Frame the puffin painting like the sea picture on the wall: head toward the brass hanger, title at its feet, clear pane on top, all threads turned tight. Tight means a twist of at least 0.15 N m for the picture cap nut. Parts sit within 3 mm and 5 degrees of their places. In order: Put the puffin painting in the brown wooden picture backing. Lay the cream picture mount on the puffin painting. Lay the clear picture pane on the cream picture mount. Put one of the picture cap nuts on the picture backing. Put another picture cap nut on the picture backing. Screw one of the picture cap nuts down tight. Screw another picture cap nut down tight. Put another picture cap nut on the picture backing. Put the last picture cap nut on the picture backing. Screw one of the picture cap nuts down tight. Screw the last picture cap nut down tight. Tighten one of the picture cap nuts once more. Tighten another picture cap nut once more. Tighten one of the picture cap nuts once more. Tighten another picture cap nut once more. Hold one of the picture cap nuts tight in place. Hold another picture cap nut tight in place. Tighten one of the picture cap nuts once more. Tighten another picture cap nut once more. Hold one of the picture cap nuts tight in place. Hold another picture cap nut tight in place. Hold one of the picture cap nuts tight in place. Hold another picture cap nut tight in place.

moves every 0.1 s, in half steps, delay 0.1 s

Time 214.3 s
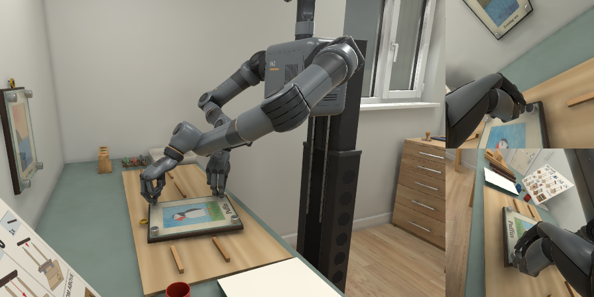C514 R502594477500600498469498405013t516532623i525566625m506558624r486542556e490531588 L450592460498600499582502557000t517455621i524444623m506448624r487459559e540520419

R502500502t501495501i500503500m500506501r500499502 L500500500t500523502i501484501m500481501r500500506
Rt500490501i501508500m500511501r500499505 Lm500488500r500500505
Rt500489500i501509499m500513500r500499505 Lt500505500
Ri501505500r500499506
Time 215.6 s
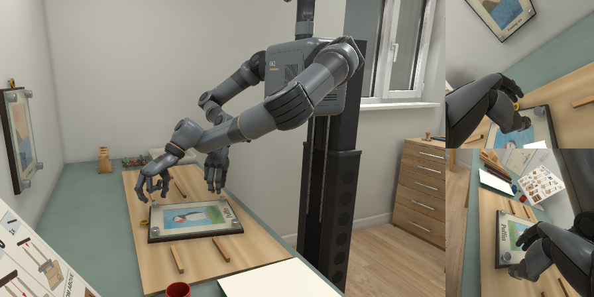C514 R499589478498600496464495407048t517515624i526579625m506579624r487540567e490530589 L452587457495600497583506556048t517485624i526421625m506421625r487460567e542519417

R426456537490528510500 L533458432494502511500e553470444
R417468541490528508500 L537470422494504511500e563474446
R413474540490528508500 L538478420492504510500t500501500e568474451
R413480542488528510500 L538480418491502512500e569470456
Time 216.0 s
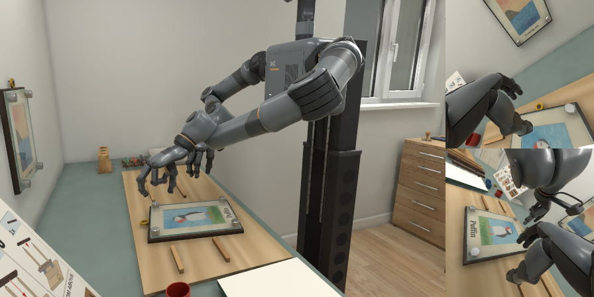C514 R483579486490599489447485417062t517507624i527586625m506586624r487540567e491525600 L459578442487599492583516554061t517492623i527414625m506414624r487460567e553511405

R413482544488528510500 L540484419494502511500
R413482544490528510500e514482532 L540484421494504511500
R411482544490528510500e511482525 L538484418494502511500
R413484542490526510500e512488521 L539484416494502511500
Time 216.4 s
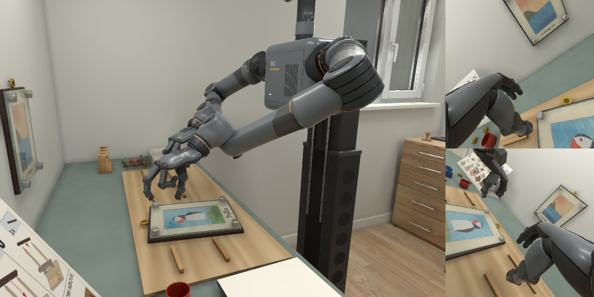C514 R463575496480597484432474432062t517507624i527586625m506586624r487540567e495521609 L467574424477597487582526551062t517493623i527414625m506414624r487460567e568505396

R417486541490526508500 L537486422492504510500
R426486537490524508500 L533488432494502509500
R440488530492520507500 L526490444496502507500
R456492521495514505500 L519492459497502505500
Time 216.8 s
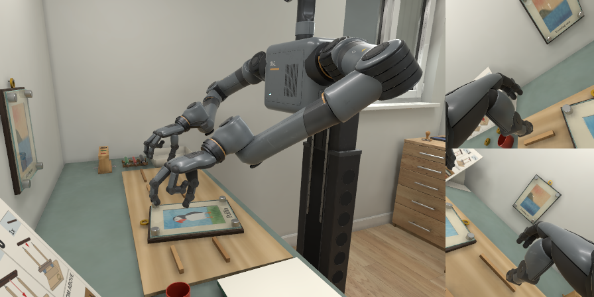C514 R445571504471594481422465448062t517507624i527586625m506586624r487540567e498519613 L474571407470594483581535548062t517493623i527414625m506414624r487460567e583499393

R473494512497508503500 L512496474497500503500
R489498506500504502500 L505498489
hold
R500500500 L500500500
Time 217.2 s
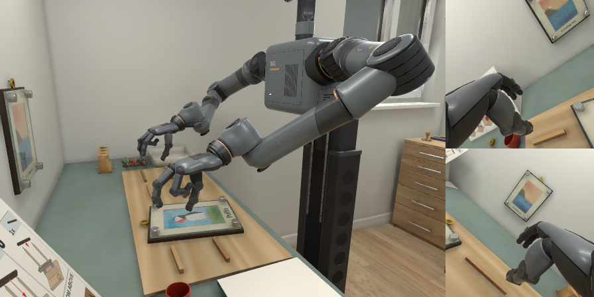C514 R440570507468593481420463453062t517507624i527586625m506586624r487540567e498520613 L476570403468593481580537547062t517493623i527414625m506414624r487460567e588497392

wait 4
L498500500
hold
hold
hold
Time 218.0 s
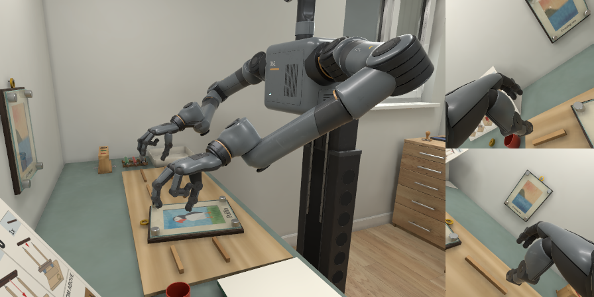C514 R440570507468593481420463453062t517507624i527586625m506586624r487540567e498520613 L476570402468593481580537547062t517493623i527414625m506414624r487460567e588497392

hold
hold
hold
hold
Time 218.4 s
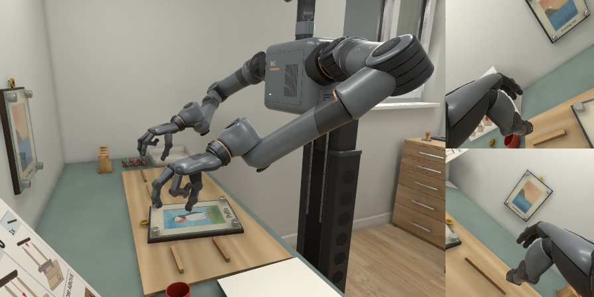C514 R440570507468593481420463453062t517507624i527586625m506586624r487540567e498520613 L476570402468593481580537547062t517493623i527414625m506414624r487460567e588497392

hold
hold
hold
hold
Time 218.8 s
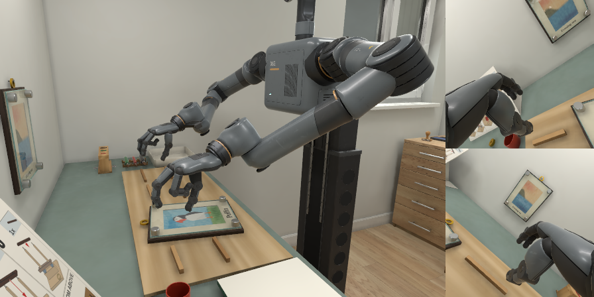C514 R440570507468593481420463453062t517507624i527586625m506586624r487540567e498520613 L476570402468593481580537547062t517493623i527414625m506414624r487460567e588497392

done
